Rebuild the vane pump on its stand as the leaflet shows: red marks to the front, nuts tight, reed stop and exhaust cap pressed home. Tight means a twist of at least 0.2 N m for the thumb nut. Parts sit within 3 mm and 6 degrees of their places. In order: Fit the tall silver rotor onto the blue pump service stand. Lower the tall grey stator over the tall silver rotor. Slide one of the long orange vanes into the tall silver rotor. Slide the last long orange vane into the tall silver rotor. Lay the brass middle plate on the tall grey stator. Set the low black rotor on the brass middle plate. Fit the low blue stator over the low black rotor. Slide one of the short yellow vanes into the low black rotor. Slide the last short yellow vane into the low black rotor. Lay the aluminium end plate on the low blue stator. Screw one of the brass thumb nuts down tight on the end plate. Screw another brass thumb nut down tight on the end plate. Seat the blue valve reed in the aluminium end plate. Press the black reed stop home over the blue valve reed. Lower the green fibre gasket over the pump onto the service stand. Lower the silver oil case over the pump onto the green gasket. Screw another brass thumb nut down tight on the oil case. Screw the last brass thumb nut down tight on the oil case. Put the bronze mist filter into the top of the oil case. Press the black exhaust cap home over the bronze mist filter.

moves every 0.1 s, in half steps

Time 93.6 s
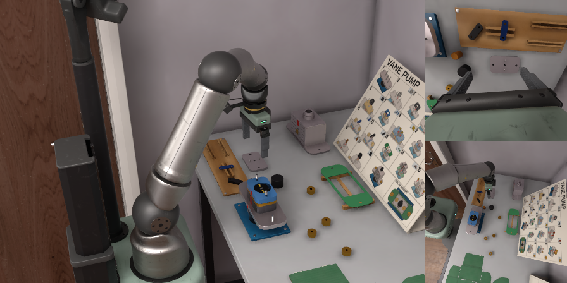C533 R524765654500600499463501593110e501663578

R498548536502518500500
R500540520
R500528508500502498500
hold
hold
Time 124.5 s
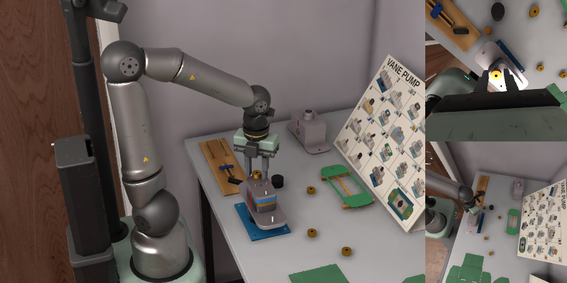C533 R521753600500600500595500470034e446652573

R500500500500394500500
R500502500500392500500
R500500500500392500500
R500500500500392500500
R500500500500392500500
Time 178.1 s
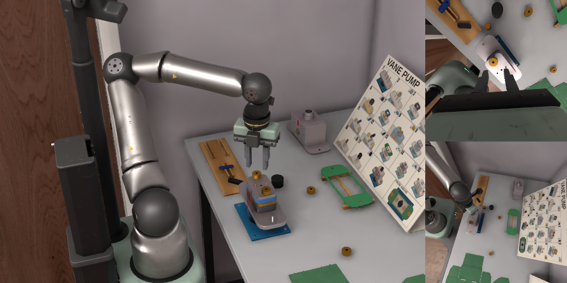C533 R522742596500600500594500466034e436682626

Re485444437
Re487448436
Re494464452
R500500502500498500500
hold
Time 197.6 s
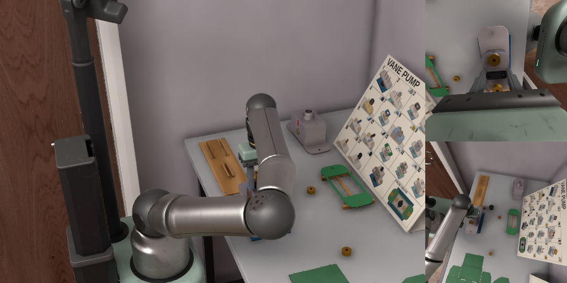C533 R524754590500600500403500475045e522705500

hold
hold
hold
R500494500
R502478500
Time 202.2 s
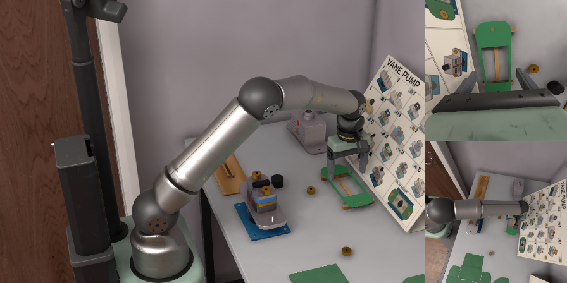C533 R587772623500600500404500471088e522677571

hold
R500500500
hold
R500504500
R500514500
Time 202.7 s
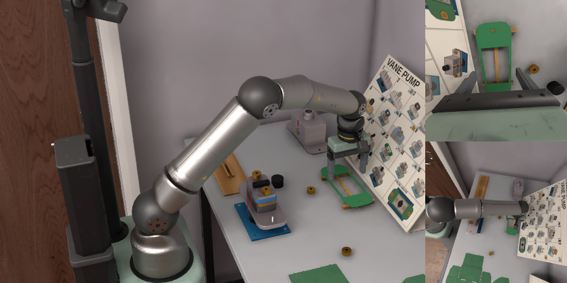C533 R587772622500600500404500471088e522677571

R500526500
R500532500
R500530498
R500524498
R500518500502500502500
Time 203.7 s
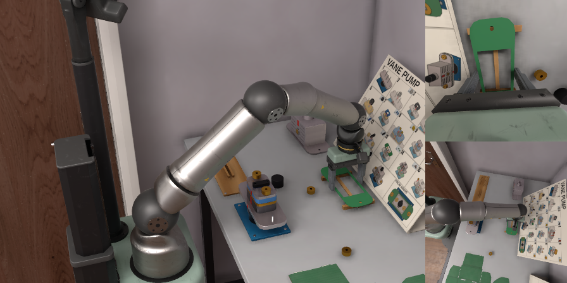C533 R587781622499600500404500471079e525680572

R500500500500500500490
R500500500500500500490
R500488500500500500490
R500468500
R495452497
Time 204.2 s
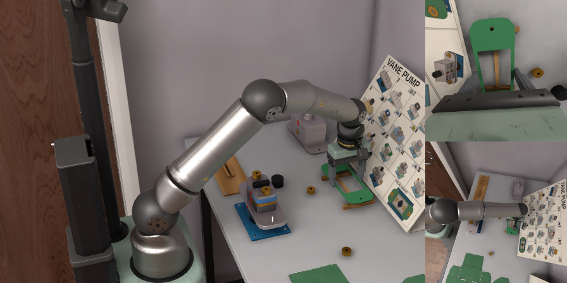C533 R587776622500600500404500471079e524679571

R487442493
R476440489
R465442482
R450448475500502500500
R439450470
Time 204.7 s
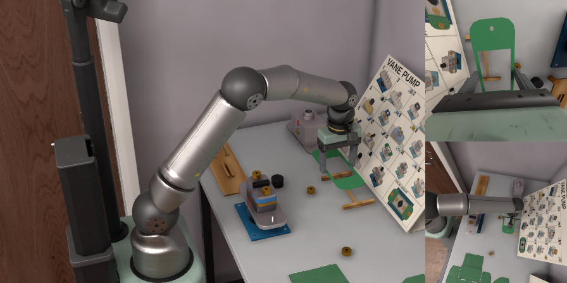C533 R577761617500600501404500472079e512668567

R426454465
R415460459
R408464453500502502500
R406468453
R406474453
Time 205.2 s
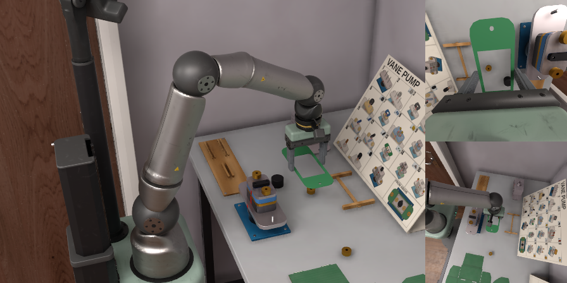C533 R553750605500600501404501473079e487654561

R404476452498502502500
R404478452
R405482455
R419488460
R433496467
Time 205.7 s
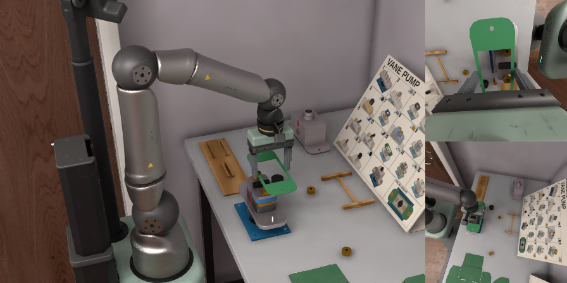C533 R529746593500600500403500474079e454650562

R456508478
R476520489
R493518496
hold
R500500500
R500500500
hold
R500502500
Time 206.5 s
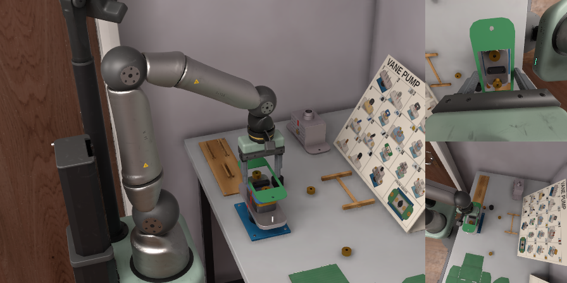C533 R524749591500600500403500474079e448650562

R500508502
R500512502
R500514500
R500518500
R500524500
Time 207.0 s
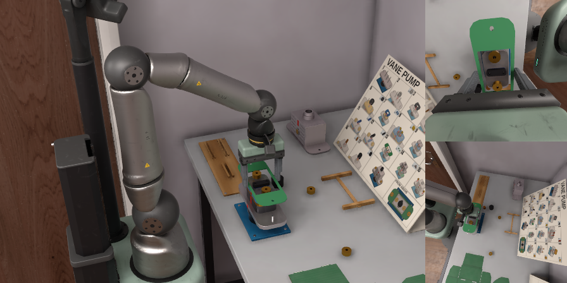C533 R524752591500600500403500474079e450650562

R500534500
R500544500
R500542500
R500532500
R500522500502502498500
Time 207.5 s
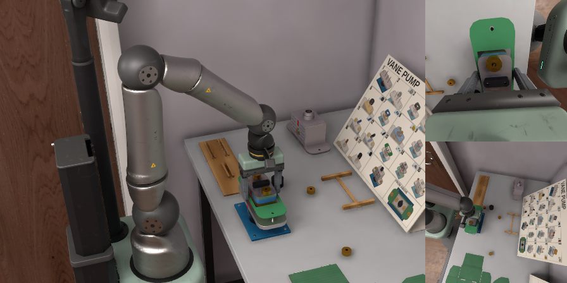C533 R524763591500600500404499474079e458650562

R500518500
R500512500500500500500
hold
R500500500
hold
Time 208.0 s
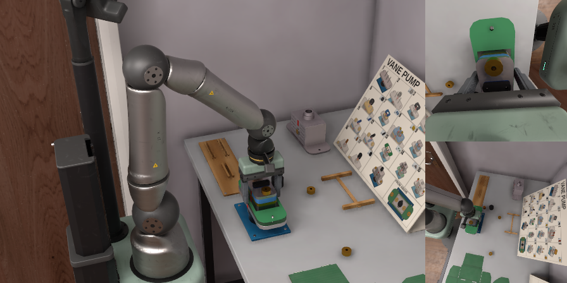C533 R524765591500600500403500474079e460650562

hold
R500506500
R500516500
R500516500
R500506500500500500517
hold
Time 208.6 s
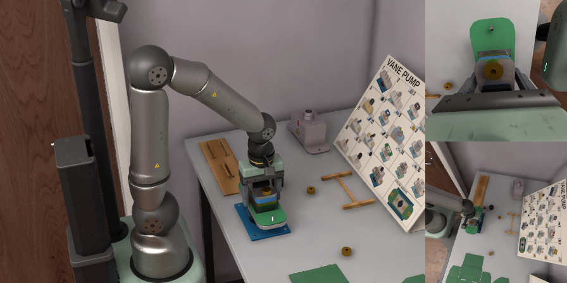C533 R524768591500600500403500474090e462650561

hold
hold
hold
R500486500
R500464500
R502448502
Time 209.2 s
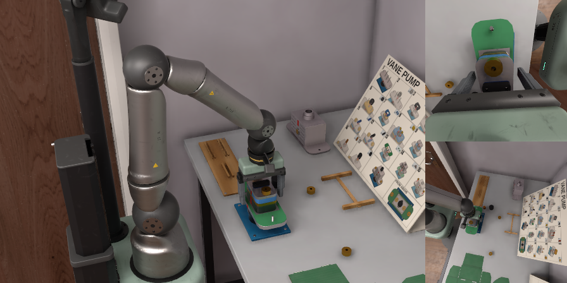C533 R524764591500600500403500474096e459650562

R503438507
R507438516
R511444525
R517454536
R521462545
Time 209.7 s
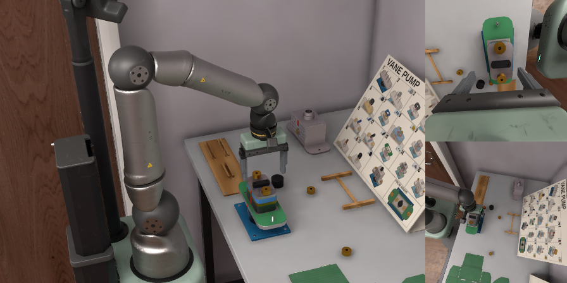C533 R526748597500600500403500474096e453650562

R525472557
R529480566
R534490577500498500500
R539498586500498500494
R541504593
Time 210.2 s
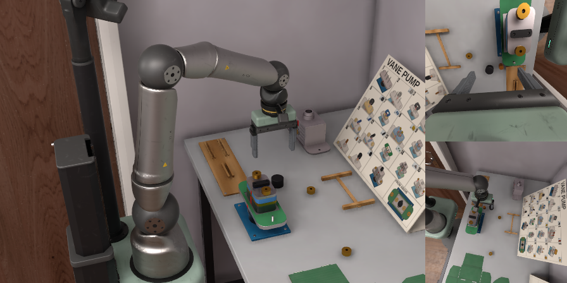C533 R535744616500600500404500473090e471651563

R542508597
R544512598e602534528
R544514600502498498500e598540538
R544514598
R544514600
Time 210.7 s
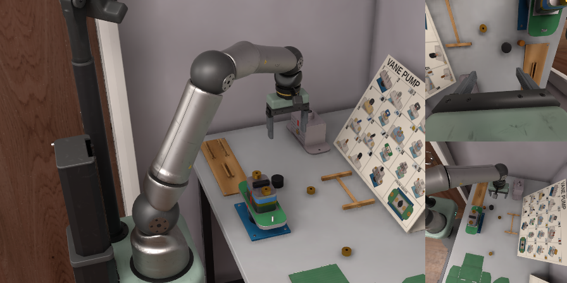C533 R547746643500600500404500473090e498660573

R544514598
R544514598500498500500
R544514600
R544516598
R542520597
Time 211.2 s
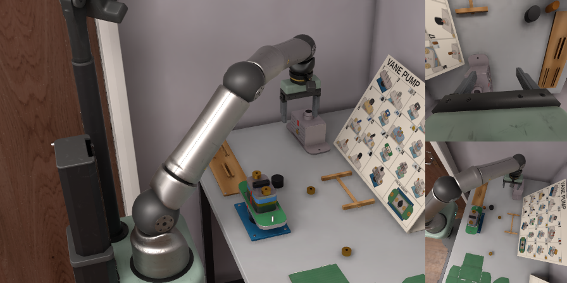C533 R560750671499600500404499472090e515679594

R543524595
R537532584500498498500
R530536568
R523534546
R512532527
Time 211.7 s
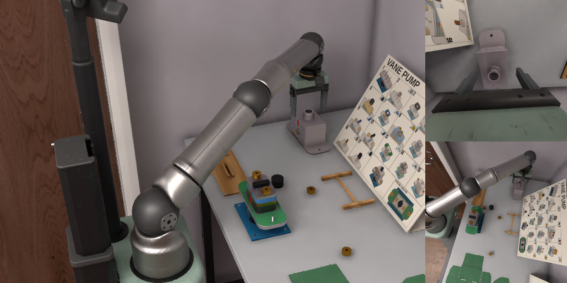C533 R569759691499600500404499471090e519703616

R506522511
hold
hold
R500502500
R500514500
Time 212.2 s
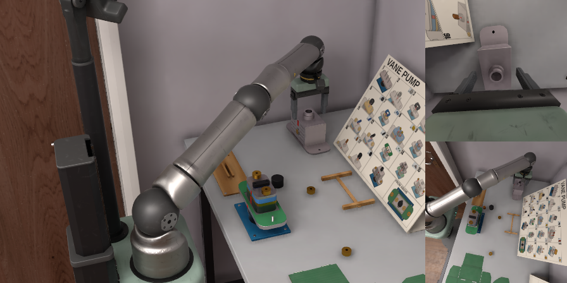C533 R569762693500600500404500471090e520706617

R500526500
R500530500
R500528500
R500524500
R500518502
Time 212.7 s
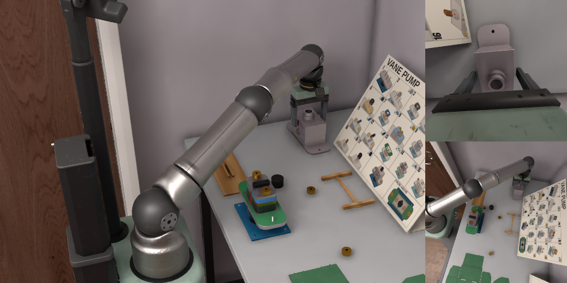C533 R569769693500600500404500471090e521707617

R498510502
R498504500
hold
hold
R500500500500500500460
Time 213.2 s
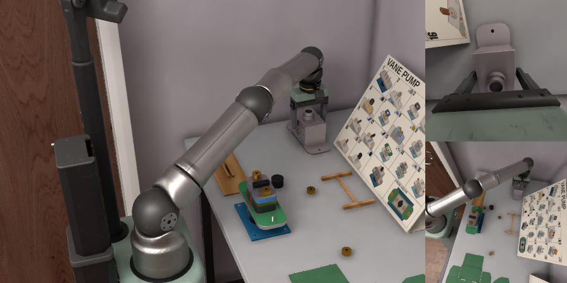C533 R569771693500600500404500471090e521707616

R500500500500500500460
R500500500500500500460
R500500500500500500490
R500496500500500500490
R500480500500500500490
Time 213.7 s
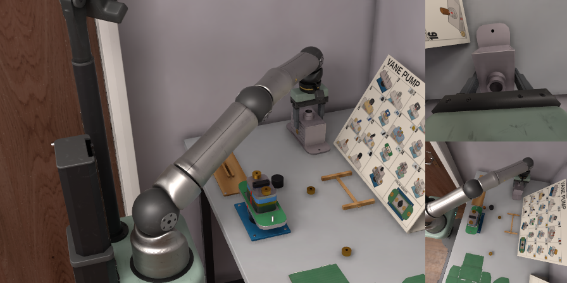C533 R569771693500600500404500471072e521707616

R500462500
R497444493
R493436486
R489436475
R485442466
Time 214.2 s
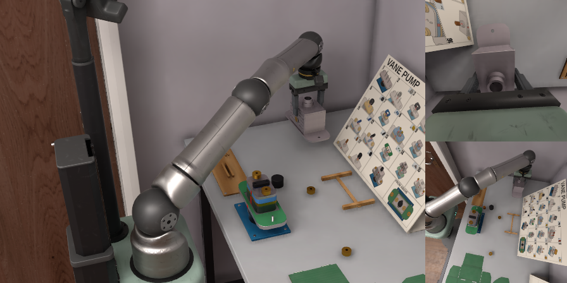C533 R567756689500600500404500471072e519700613

R480448451
R474452441
R468458430e484424423
R464462421
R462468412500502500500
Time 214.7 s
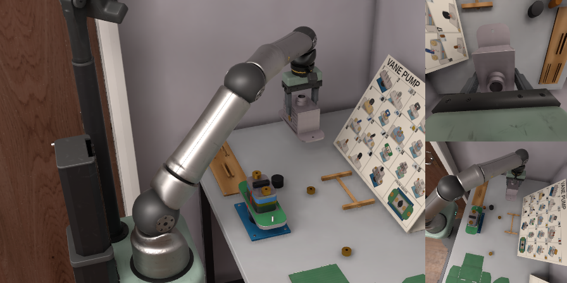C533 R559745670501600500404501471072e514679595

R459472407
R457476405
R457478405
R457480405500502502500
R459480405
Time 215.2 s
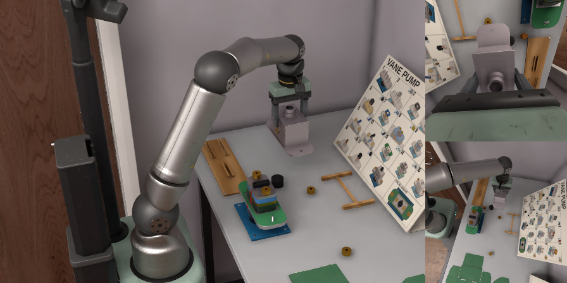C533 R547740644500600501404501473072e498661574

R459478405
R457478405
R458478403498502500500
R460480403
R459480405
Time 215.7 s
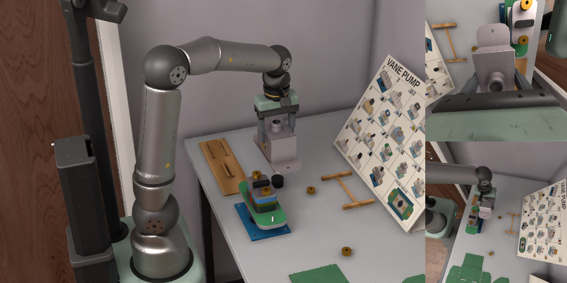C533 R535735617501600500404501474072e470651563

R459482405
R461484408
R462488412500502502500
R469496426
R477504444
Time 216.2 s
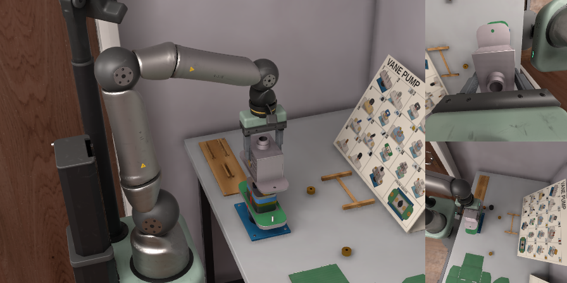C533 R525733594500600500403500475072e445651563

R487512466
R493516484
R499510496
hold
hold
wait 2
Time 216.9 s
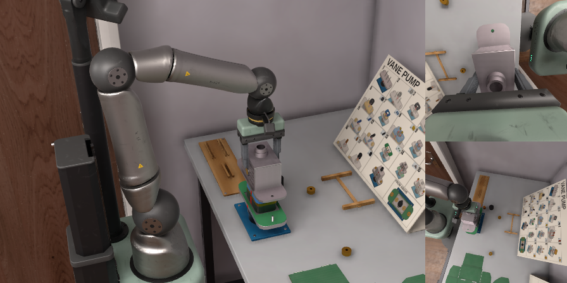C533 R524736591500600500403500475072e442651563

R500500500
R500504498
R500508498
R500510500
R500510500
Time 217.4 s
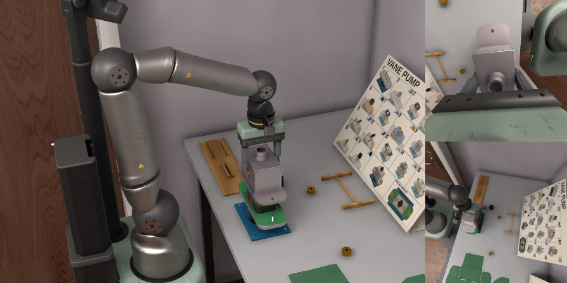C533 R524739591500600500403500475072e443651563

R500508500
R500504500
hold
hold
R500514500
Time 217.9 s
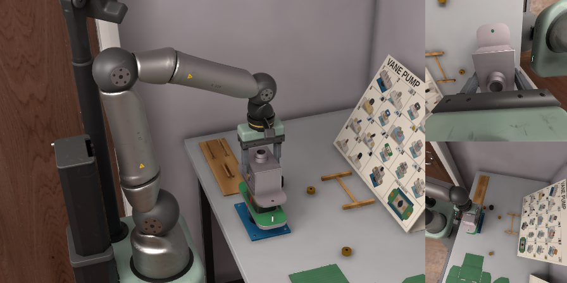C533 R524740591500600500403500475072e443651563

R500530500
R500536500
R500534500
R500528500
R500520500
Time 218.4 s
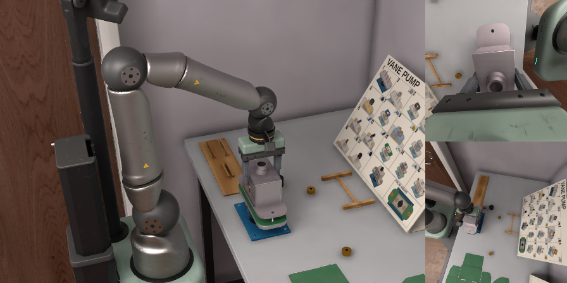C533 R524750591500600500403500475072e448650562

R498514500
R500512500
hold
hold
R498496500
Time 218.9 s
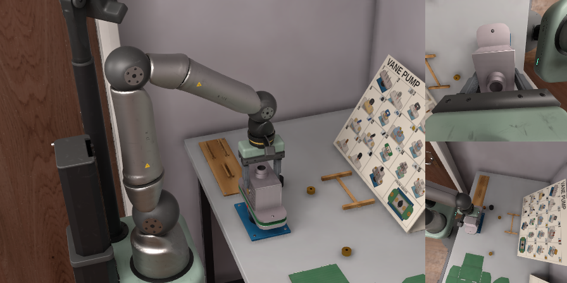C533 R524752591500600500403500475072e450650562

hold
hold
hold
R500508500
R500516500
R500512500
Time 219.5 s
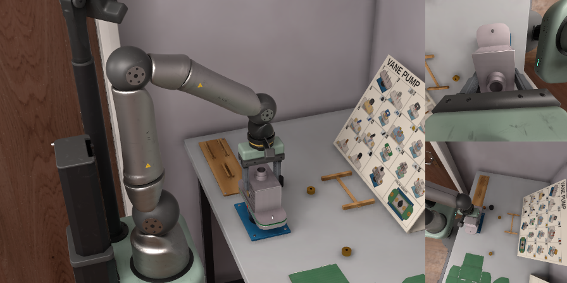C533 R524754591500600500403500475072e451650562

R500504500500500500518
hold
R500502500500500500500
hold
R498496500
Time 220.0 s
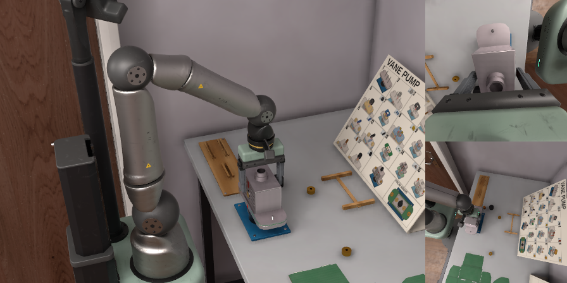C533 R524755591500600500403500475090e452650562

R500478500
R500460500
R502442502
R505432503500496500500
R512436509500492500500e486502507
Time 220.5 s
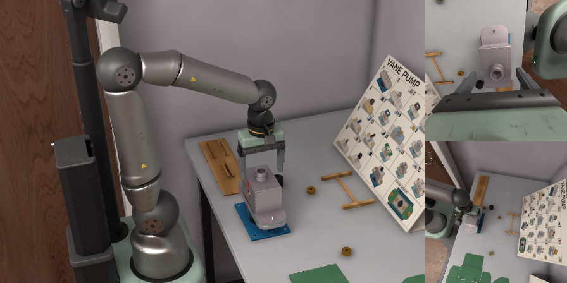C533 R524743591500600500404500473090e445651562

R519450514500490500500
R528466520500486500500
R535482526500482500500
R546500533500478500500
R553514538500474500500
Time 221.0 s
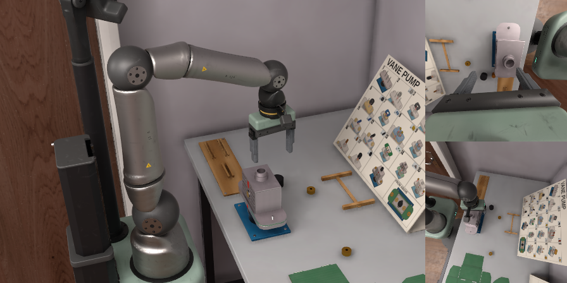C533 R533735598500600500409500459090e454650562

R559530541500470500500
R560542546500468500460
R562548544500466500460
R558552543500464498460
R555560541500466498484
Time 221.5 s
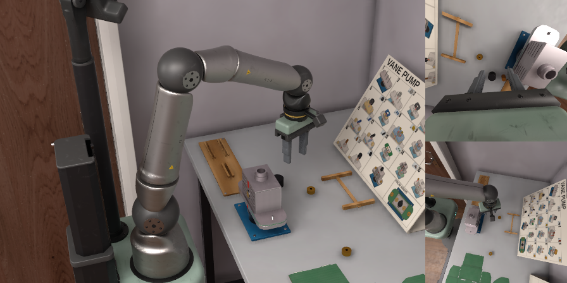C533 R549746610500600500426500433050e481653562

R551564538500466498500
R544570532500468498500
R533572526500470500500
R523570517502478500500
R516566510502486498500
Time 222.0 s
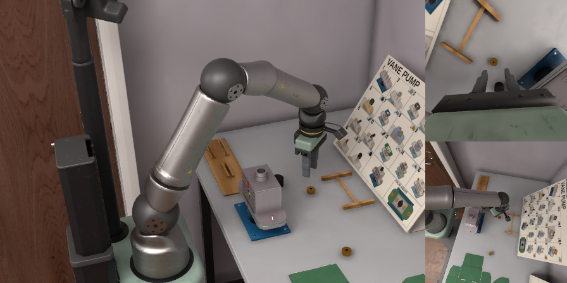C533 R560766618499600500448500415038e503662565

R507550504
R503536503
R500518502500500500500
hold
hold
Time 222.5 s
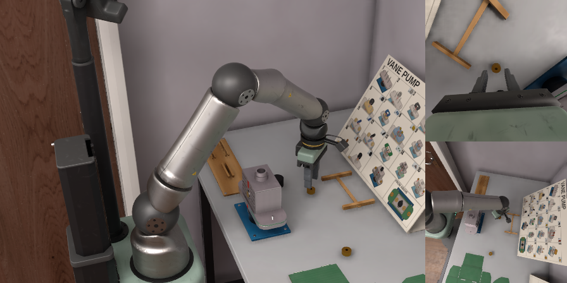C533 R561774618500600500450500413038e507665566

R500514500
R500528500
R502530500
R500528498
R500524498
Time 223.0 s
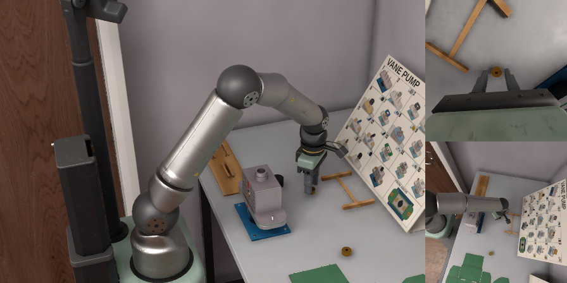C533 R561780618500600500450500413038e510667567

R500518500
R500510500
hold
hold
R500500502500500500462
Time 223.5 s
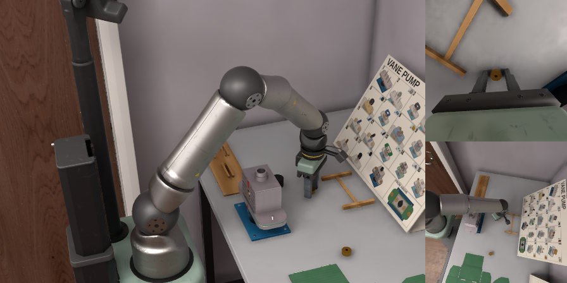C533 R562783618500600500450500413038e512668567

hold
R500500500
hold
R500496500
R500480500
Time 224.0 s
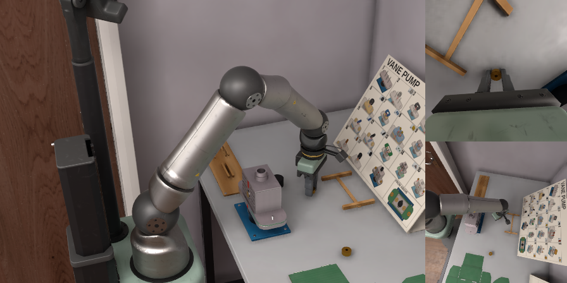C533 R562782618500600500450500413022e512668567

R498462500
R496440499500496500500
R492426498500490500500
R482420496500482500500
R472422496500474500500
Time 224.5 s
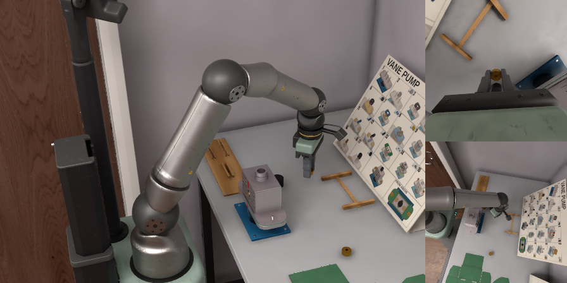C533 R559764618500600500460501408022e502662564

R462430496498470500500
R454436494498470500500
R446444492500468502500
R437450490500466502500
R426456490500466500500
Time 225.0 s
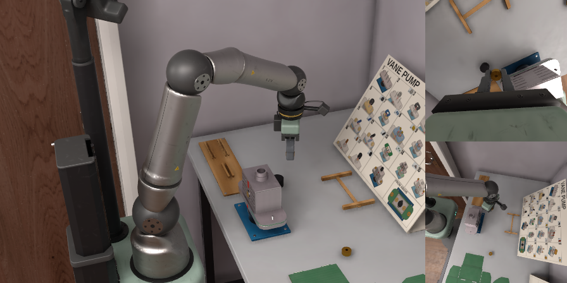C533 R544747616501600500490500401022e483654561

R423464489500466500500
R427476488500468502500
R431488489500472502500
R439502491500476502500
R448516493500478500500
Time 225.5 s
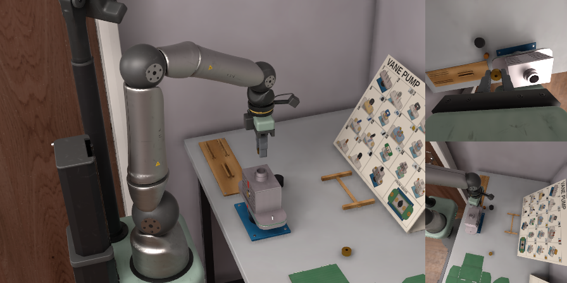C533 R525744613500600500517500402022e458650564

R460534495500480500500
R468546497500482500500
R480554498500486502500
R488556497500492500500
R496548499
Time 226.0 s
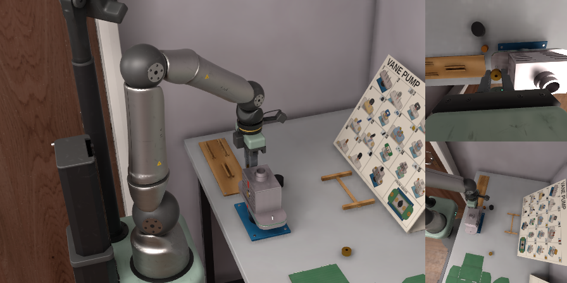C533 R518758612500600500530500405022e458650564

R498532500
R500516500500500500500
hold
hold
hold
R500504500
